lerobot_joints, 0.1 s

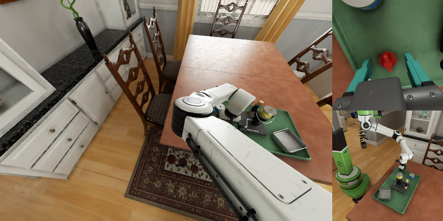R joints -23 70 106 78 -73 -71 -39, 785 -183 44, 0 0 -100, -38 -93 0, 70. Torso joints 479. Base. Camera 515 185 633, 58 -8 -81, -13 -99 0
{"j1.pos": -22.8, "j2.pos": 69.7, "j3.pos": 105.8, "j4.pos": 78.1, "j5.pos": -72.5, "j6.pos": -71.4, "j7.pos": -38.8, "grip.pos": 74, "t1.pos": 478.8, "forward.pos": 0.0, "left.pos": 0.0, "turn_left.pos": 0.0}

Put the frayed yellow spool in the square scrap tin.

{"j1.pos": -24.0, "j2.pos": 72.6, "j3.pos": 103.5, "j4.pos": 82.4, "j5.pos": -74.2, "j6.pos": -75.0, "j7.pos": -40.3, "grip.pos": 74, "t1.pos": 478.8, "forward.pos": 0.0, "left.pos": 0.0, "turn_left.pos": 0.0}
